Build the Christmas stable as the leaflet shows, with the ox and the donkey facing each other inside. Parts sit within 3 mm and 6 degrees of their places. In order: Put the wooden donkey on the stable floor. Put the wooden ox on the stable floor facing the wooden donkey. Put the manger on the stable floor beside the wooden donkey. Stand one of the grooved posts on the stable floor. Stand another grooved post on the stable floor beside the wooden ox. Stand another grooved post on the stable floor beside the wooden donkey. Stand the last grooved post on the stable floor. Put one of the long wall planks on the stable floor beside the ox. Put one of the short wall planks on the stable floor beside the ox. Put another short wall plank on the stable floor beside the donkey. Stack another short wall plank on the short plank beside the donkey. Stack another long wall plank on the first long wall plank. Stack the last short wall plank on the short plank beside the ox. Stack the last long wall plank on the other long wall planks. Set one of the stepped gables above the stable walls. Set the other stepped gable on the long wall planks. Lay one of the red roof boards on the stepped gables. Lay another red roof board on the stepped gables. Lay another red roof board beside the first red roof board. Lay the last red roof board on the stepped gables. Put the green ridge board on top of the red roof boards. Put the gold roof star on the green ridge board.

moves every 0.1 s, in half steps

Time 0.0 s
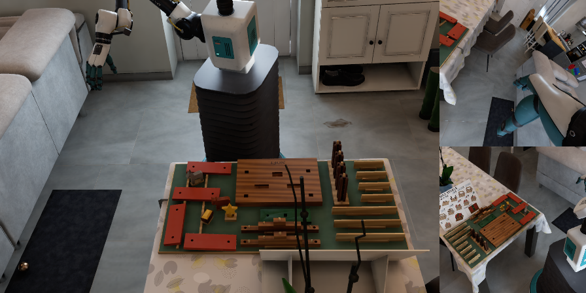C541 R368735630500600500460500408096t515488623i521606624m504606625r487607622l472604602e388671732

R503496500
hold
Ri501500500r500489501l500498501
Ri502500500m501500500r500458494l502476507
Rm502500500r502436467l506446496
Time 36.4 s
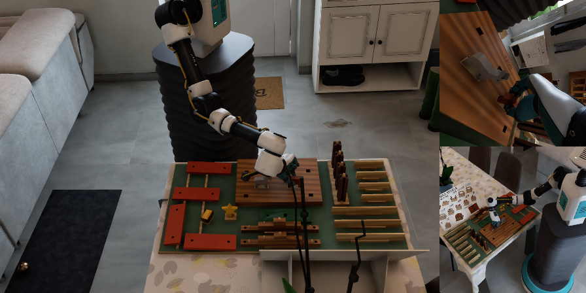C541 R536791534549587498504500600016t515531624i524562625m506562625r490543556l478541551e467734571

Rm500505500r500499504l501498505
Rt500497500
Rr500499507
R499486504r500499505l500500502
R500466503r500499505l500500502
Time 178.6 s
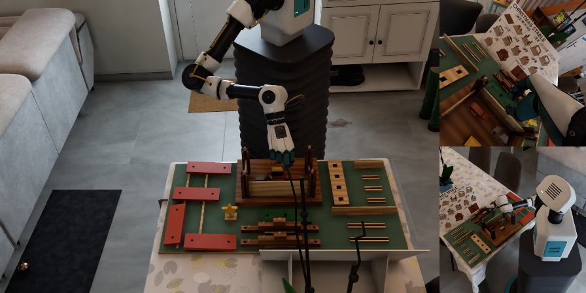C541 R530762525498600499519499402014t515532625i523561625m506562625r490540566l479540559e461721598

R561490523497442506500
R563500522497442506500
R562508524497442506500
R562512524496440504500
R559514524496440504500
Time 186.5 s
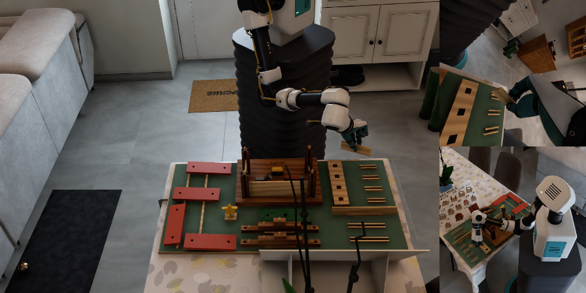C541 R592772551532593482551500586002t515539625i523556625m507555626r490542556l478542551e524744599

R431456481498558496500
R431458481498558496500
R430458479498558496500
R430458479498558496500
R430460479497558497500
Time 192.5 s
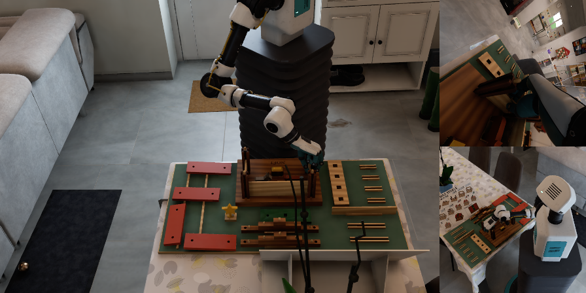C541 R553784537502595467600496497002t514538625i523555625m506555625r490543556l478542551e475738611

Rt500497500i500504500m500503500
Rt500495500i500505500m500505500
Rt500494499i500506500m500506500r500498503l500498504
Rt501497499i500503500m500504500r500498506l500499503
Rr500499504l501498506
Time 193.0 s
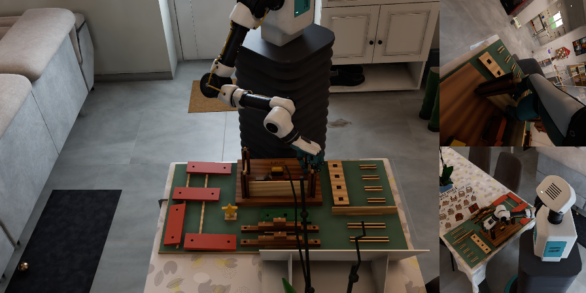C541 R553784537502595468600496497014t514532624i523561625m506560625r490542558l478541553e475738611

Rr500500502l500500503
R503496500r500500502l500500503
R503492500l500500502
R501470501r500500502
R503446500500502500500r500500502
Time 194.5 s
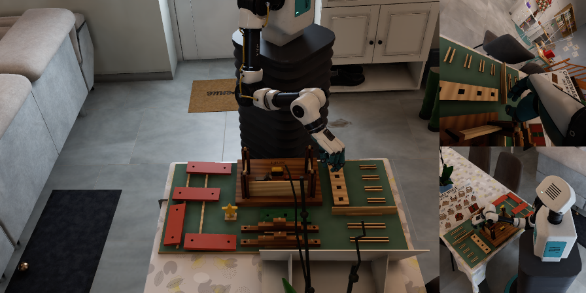C541 R568770524491598483581497441014t515532624i523562625m506561625r490540566l479539560e510747607

R550514459507556495500
R550514459507556493500
R550512459505554491500
R549512458505556491500t500497500i501503500m500504500
R548514459505556491500
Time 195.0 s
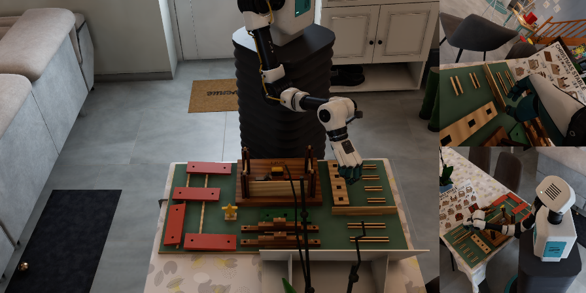C541 R580774514491599495544499410015t515532624i523562625m506562625r490540566l479539560e533744604

R548514459504556490500m500503500
R546518461502552491500
R541524464500548492500
R533542473498540493500
R526556480500530494500
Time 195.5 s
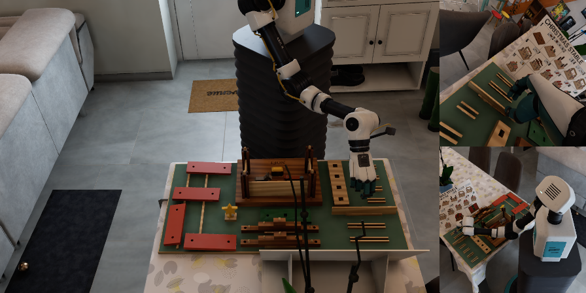C541 R591780504498600500502500400020t515529624i524565625m506565625r490540566l479539560e548736596

R515556489500518497500
R507544495500508497500
R500526503499502499500
hold
R500500503
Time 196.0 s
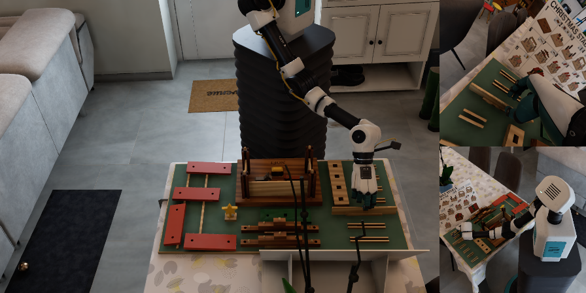C541 R593791502500600500493500400020t515529624i524565625m506565625r490540566l479539560e551733594

hold
hold
hold
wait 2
R497496503
R496494504
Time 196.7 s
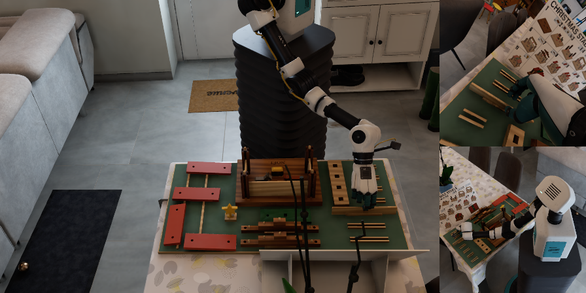C541 R593791502500600500494500400020t515529624i524565625m506565625r490540566l479539560e551733594

hold
hold
hold
R499514501
R499532501
R499542501501502499500
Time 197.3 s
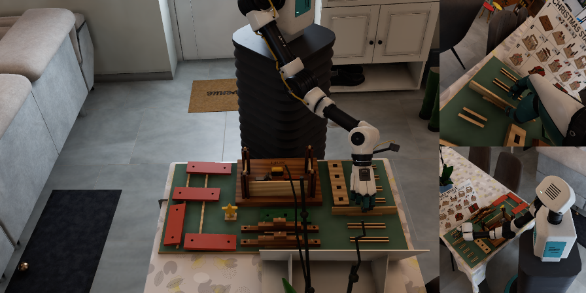C541 R593793502500600500494500400020t515529624i524565625m506565625r490540566l479539560e551733594

R500534503
R500520503500500500500
hold
R500496503
Rt500504500i500496500m500495500
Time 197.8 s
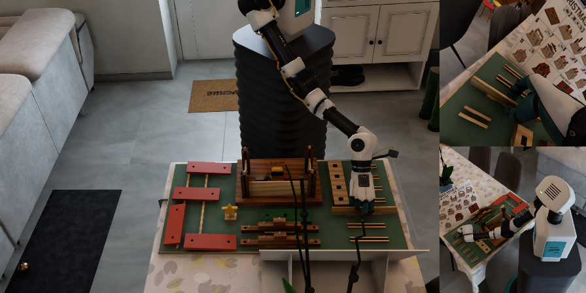C541 R593799502500600500493501400020t515529624i524565625m506565625r490540566l479539560e552731592

hold
Rm500495500
Rt500503500i500496500m500495500
Rt500503500i500496500m500495500
Rm500495500
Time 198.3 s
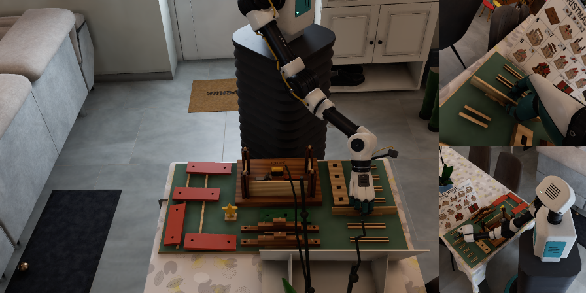C541 R593799502500600501493501400009t515534624i524559625m506557625r490540566l479539560e552732592

Rt500503500i499496500m500495500
Rt500503501i500496501m500495500
Rt500499500i500496500m500500499
Ri500495500
Rt500505498i499498499m500497498
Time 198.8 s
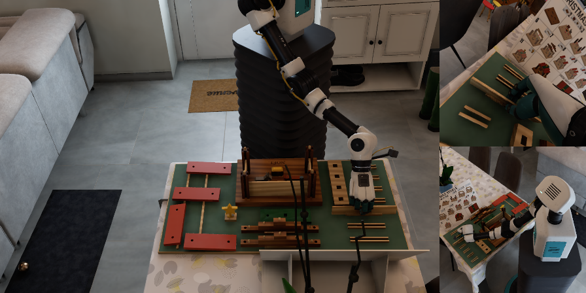C541 R593799502500600500493500400005t515535625i524554626m506554625r490540566l479539560e552732592

Rt501511497i499498498m499494498r500501498l500501498
Rt501515496i498496498m499493498r500500497l501500497
Rt501513496l501501497
R500492503i499495498m500493497r500500497l501501497
R500482503t501510497r500500497
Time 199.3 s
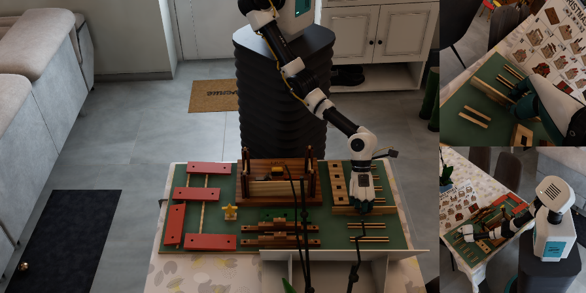C541 R593799502500600500493500400002t515537624i523554626m506554626r490540563l479539557e551732593

R500470503l500500498
R500466503m499492496r500500497l500500498
R500472503
R500482503r500501497l500501498
hold
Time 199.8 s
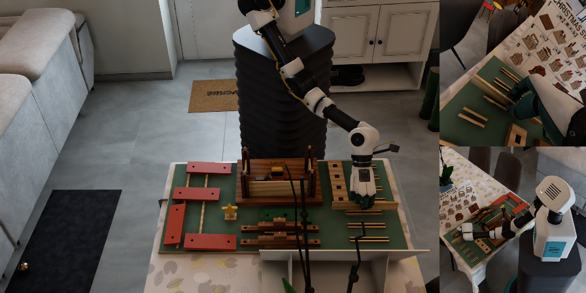C541 R593793502500600500493500400002t515537624i524554625m506553625r490540559l479540553e551733594

hold
Rr499501498l500501498
hold
R497482503
R494458503i499496499r500502499
R480432507
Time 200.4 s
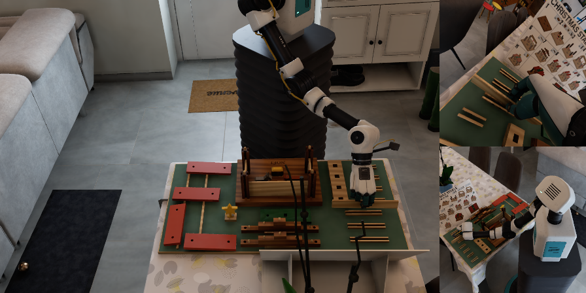C541 R592790502500600500493500400002t515537624i524554625m506553625r490542556l478542551e550733594

R461412513
R437408521
R419412527500498503500
R404424532
R397436533502498504500
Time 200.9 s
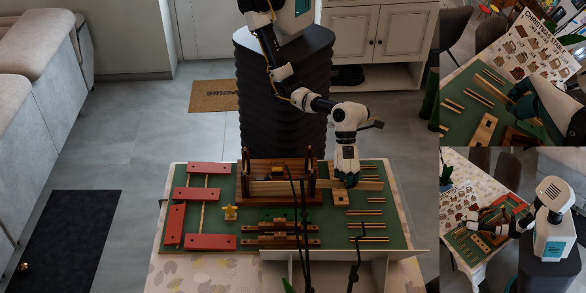C541 R576770507500600500494500400002t515537624i524554626m506553625r490543555l478542551e538741599

R390446535502498504500
R389452537499496504500
R386458537
R384462538502498504500
R389470537502498504500
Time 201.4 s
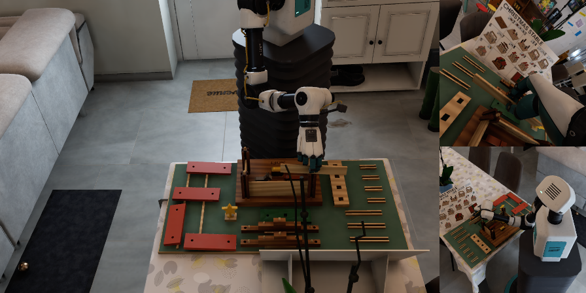C541 R548759516497600499496499400002t515537624i524554626m506553625r490543555l478542551e508744600

R398478532
R407488529500498503500
R423502525
R440516521
R465526514501500501500t499511496m499492496
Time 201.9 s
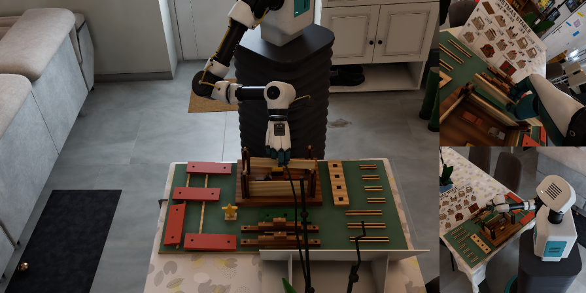C541 R525758522495600499497499400002t515537624i524554626m506553625r490543555l478542551e467726598

R485528508
R497520503
R500508500
hold
hold
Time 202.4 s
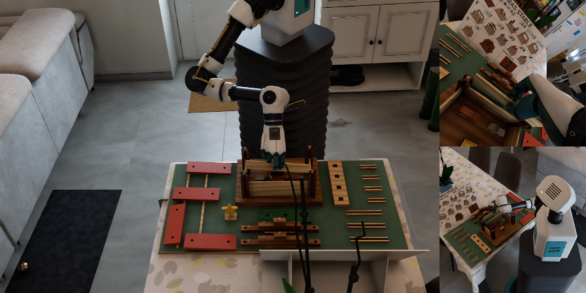C541 R523762523495600499498499400002t515537624i524554626m505552625r490543555l478542551e463724599

hold
hold
hold
R506498500
hold
R506500500
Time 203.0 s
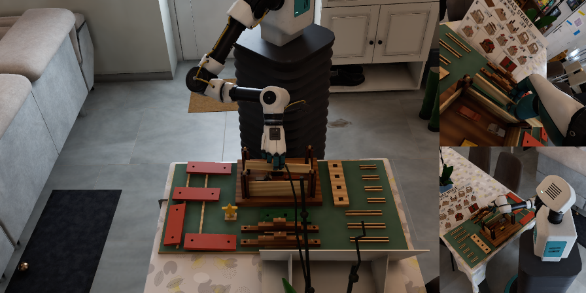C541 R523762523495600499498499400002t515537624i524554626m505552625r490543555l478542551e464725599

hold
R503498500
hold
R503496500500496500500
R501496499500490500500
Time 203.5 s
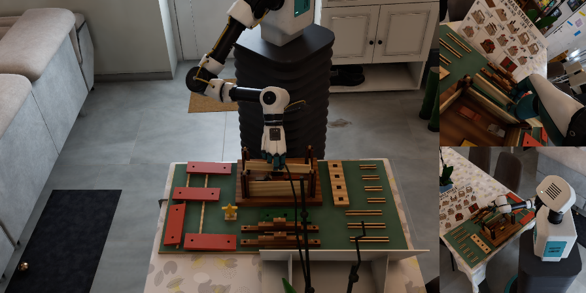C541 R523762523495600499499499400002t515537624i524554626m505552625r490543555l478542551e464725599

R501496499500490500500
R503496500500494500500
R504498501
hold
hold
R504502501499500499500
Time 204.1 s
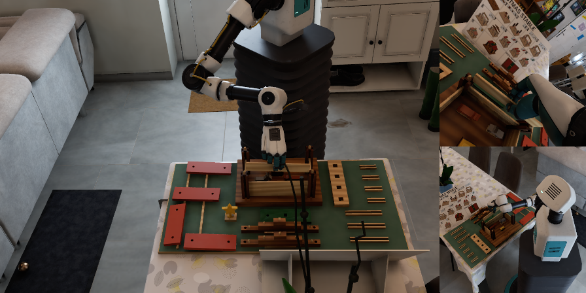C541 R523762523495600499503499400002t515537624i524554626m505552625r490543555l478542551e461721598

R504508501500500497500
R503512503t499510497
R504510501
R506506500
R507502501
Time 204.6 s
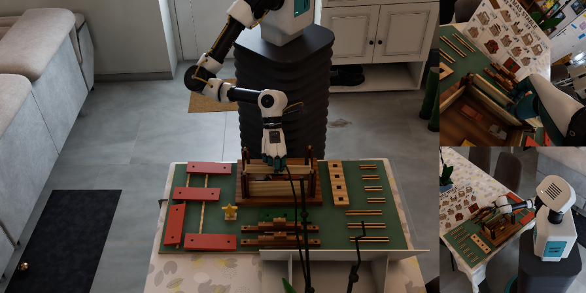C541 R524765523496600499503499400002t515536624i524554625m505552625r490543555l478542551e462724600

R507500501
R506500500499500499500
R503502500498500496500
R501504501500500494500
R500506503500500494500
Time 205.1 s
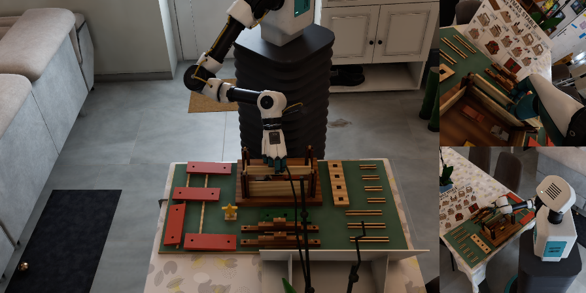C541 R524766523499600499503499400002t515536624i524554625m505552625r490543555l478542551e462724600

R500506500500500494500
R499510501
R499512501
R501510501
hold
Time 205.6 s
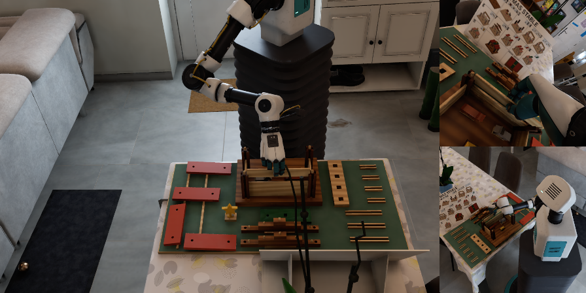C541 R524769523501600499503499400002t515536624i524554625m505552625r490543555l478542551e461723601

hold
hold
R501508499
R501518499
R503522500500502500500
R503518500
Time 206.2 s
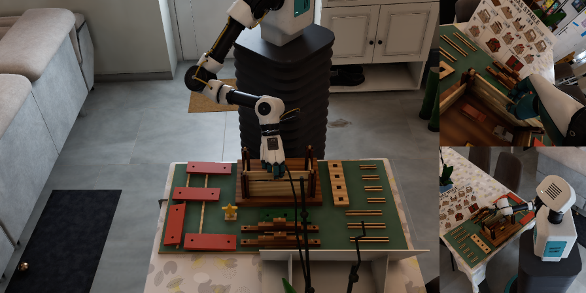C541 R523772523501600499503499400002t515536624i524554625m505552625r490543555l478542551e463726604

R503514500
R501510501
R501504501
R501500501
hold
hold
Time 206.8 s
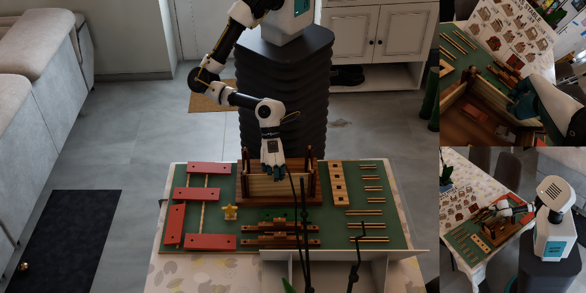C541 R524775523501600499502498400003t515536624i524554625m505552625r490543555l478542551e465728605

Rt499506498i500498499m500496498
Rt501500500i500499500m500499500
Rt500498500i500502500m500502500
Rt500496500i500504500m500504500
Rt500495500i501509500m500509500r500499502l500499501
Rt500496500i500506500r500496504l501497503
Rt500499500r500499505l501498505
Rt500502500m501502500r500499503
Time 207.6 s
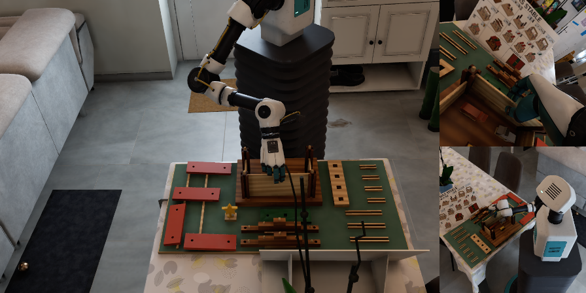C541 R523775523501600499502499400016t515530625i524561625m505561625r490541558l478540553e465729605

Rt500502500m501500500r500500506l500500502
R503496500l500500503
R503484500r500499505
R503460500r500500502l500500503
R503442497
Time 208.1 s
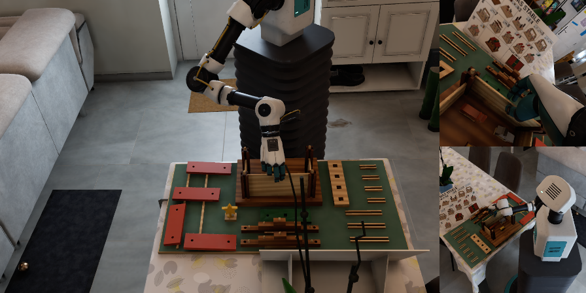C541 R524772522501600498502498400014t515532624i524561625m506561625r490540566l478539558e463726603

R501434490501500501500
R500442476502502504500t500494500i500506500m500506500
R502460459502504507500
R501486436501506511500
R499512415501506514500
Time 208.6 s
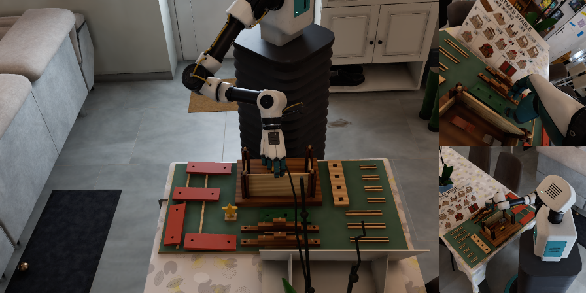C541 R523761516498600499501499400024t515527625i524566625m506566625r490540566l478539559e464721593

R499536402501508517500
R499554400501508517500
R500566414499508516500
R500574435499506513500
R501568463
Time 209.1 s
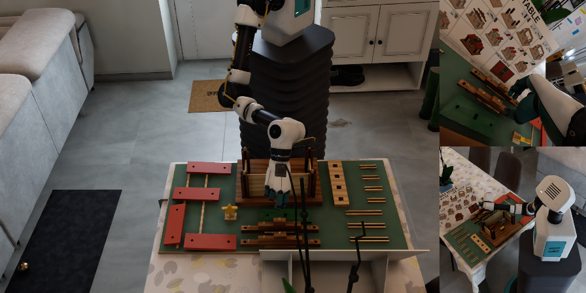C541 R522774492485599502494501400026t515526624i524567625m506567625r490540566l478539559e494735588

R499554483497500506500
R498534496497500503500
R499516501
hold
hold
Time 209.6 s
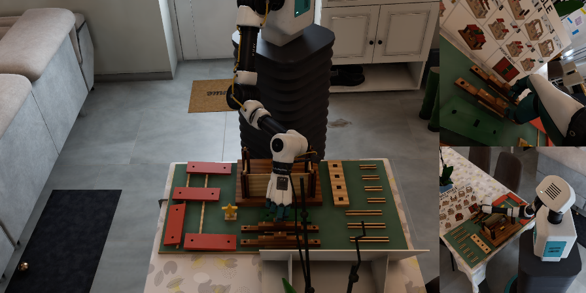C541 R522783489483598502493500400026t515526624i524567625m506567625r490540566l478539559e500737588

hold
hold
hold
R500496503
R499496504
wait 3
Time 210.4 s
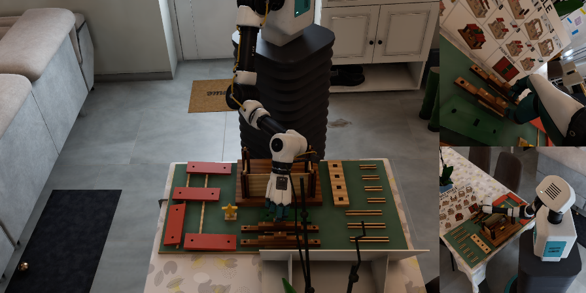C541 R521783490483598501493500400026t515526624i524567625m506567625r490540566l478539559e499737588

R500510500
R500526500
R501538501
R503538503
R503536503
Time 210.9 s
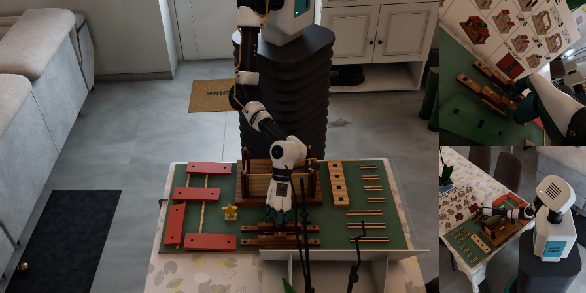C541 R521791490483598502493500400026t515526624i524567625m506567625r490540566l478539559e502738589

R501530501
R501518501
hold
R500498503
Rt500506500i500495500m500495500
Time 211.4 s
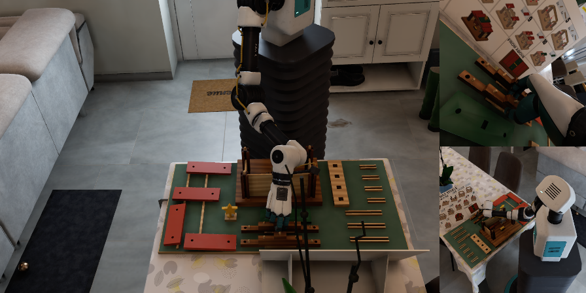C541 R521795489483598501493500400026t515526624i524567625m506567625r490540566l478539559e504738589

hold
Rt500506500i500495500m500495500
Rt500505500i500494500m500495500
Rt500500499m500495500
Rt500502499i500499499m500499499
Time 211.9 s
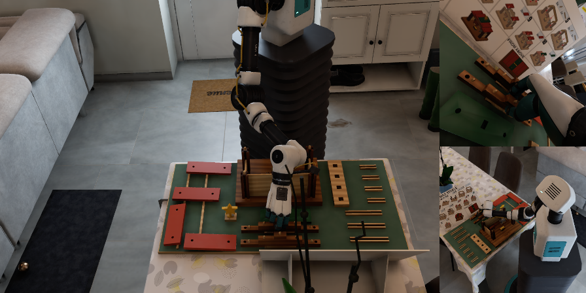C541 R521795489483598501493500400016t515530625i524560626m507560626r490540566l478539559e504738589

Rt501508498i499498499m500498499r500500499
Rt501515496i499496498m499497498r500500497l501500498
Rt502517495i499493498m499494497
R500494503m499493497r500500497l501501497
R501492501t502514496r500500497
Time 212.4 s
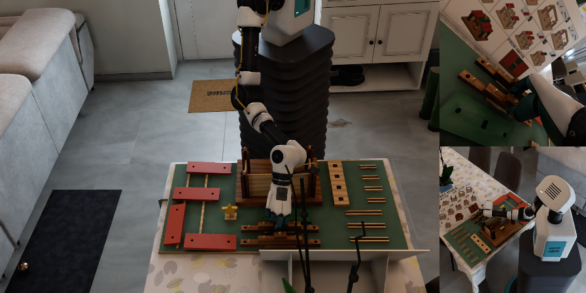C541 R521795490483598501493500400013t515533624i524561625m506561625r490540563l479540556e503738589

R501480501l501500498
R501470501r500500497l500500498
R500466503
R500470503t501514496r500500497l500500498
hold
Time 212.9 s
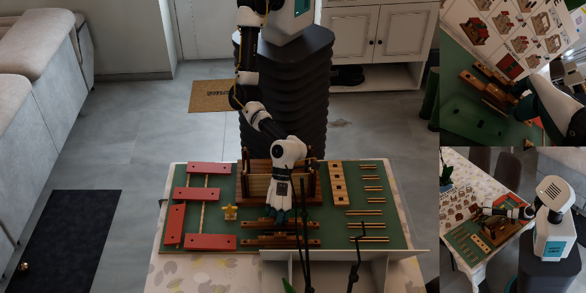C541 R521789489483599501493500400013t515533624i524561625m506561625r490540559l479540554e501738589

R499490501r500501498l500501498
hold
hold
Rr499501499l500501499
R502480504
R502452507
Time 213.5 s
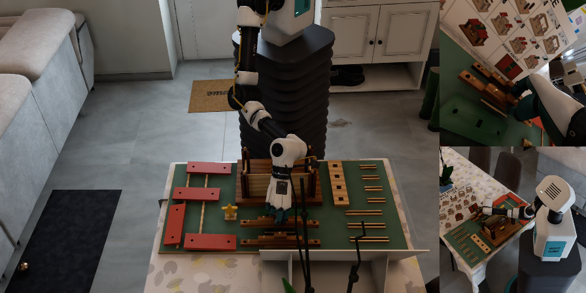C541 R521787490483598501493500400013t515533624i524561625m506561625r490542557l478542551e501737588

R502420515i498492497r500501499
R502396531
R504384552
R505388578500500500500
R508404599
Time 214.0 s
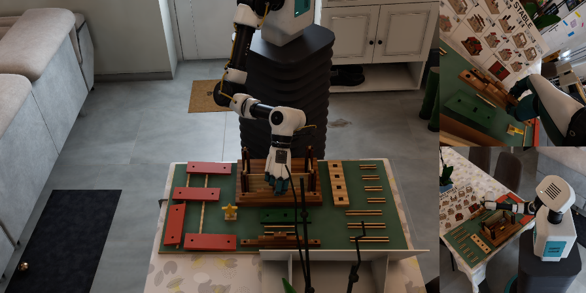C541 R522764499483599500493499400013t515533624i523561625m506561625r490542556l478542551e488734589

R508422616501500499500
R510440626501500499500
R511454631
R511468634
R512478635
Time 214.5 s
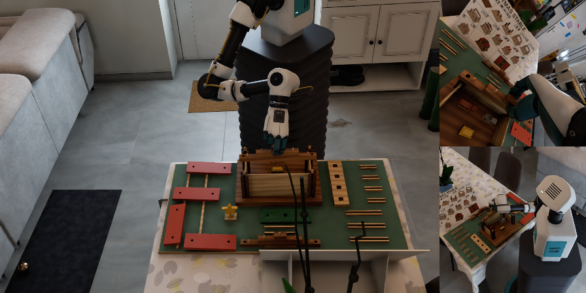C541 R524750533484599499494498400013t515533624i523561625m506561625r490542556l478542551e474733600

R512494624501500499500
R512512606
R509528576
R508536545
R504532520
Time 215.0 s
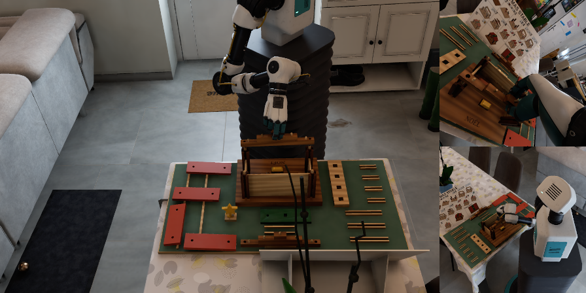C541 R525755553484599500494499400013t515533624i523561625m506561625r490542556l478542551e486746627

R502518507
hold
hold
hold
hold
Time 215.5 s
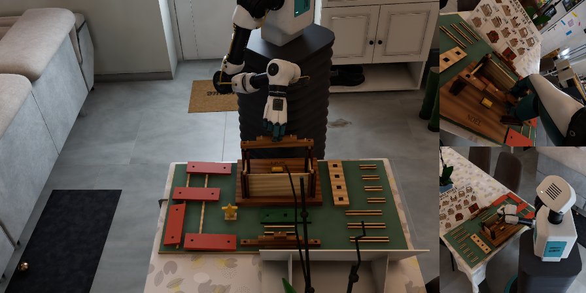C541 R525757554484599500494499400013t515533624i523561625m506561625r490542556l478542551e486746630

hold
R506498500
hold
R506498500
hold
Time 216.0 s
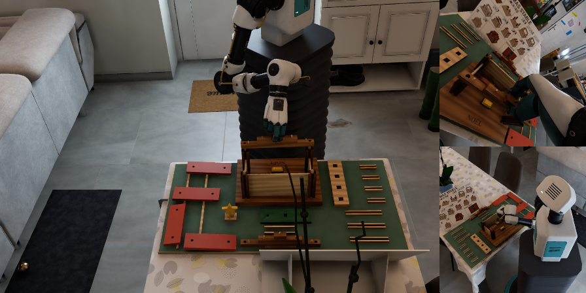C541 R526757553484599500494499400013t515533624i523561625m506561625r490542556l478542551e487746630

hold
Rt500514495i499493498m500493497r500501500
hold
R503500500501500501500
R503502500502498504500
R503504500
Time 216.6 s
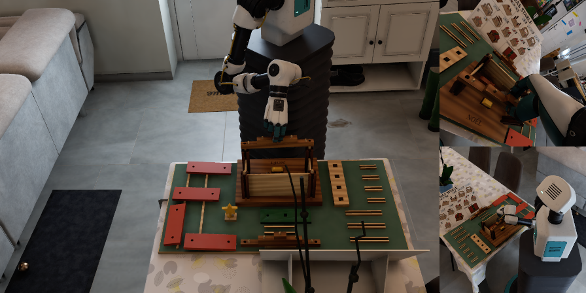C541 R526757553483599501494500400013t514533624i523561625m506561625r490543556l478542551e488747630

R504506501
R504508501
R504514501
R503518500
R503518500
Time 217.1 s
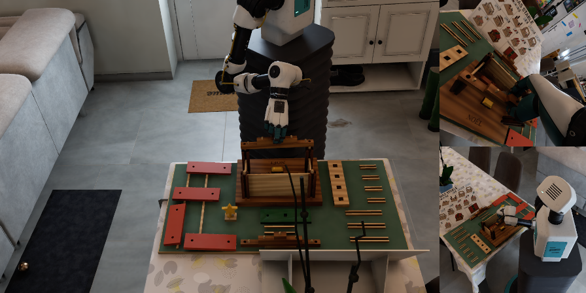C541 R526759553483598500494499400013t513533624i523561625m506561625r490543556l478542551e488747631

R501512501t503514496
hold
hold
hold
R504500501
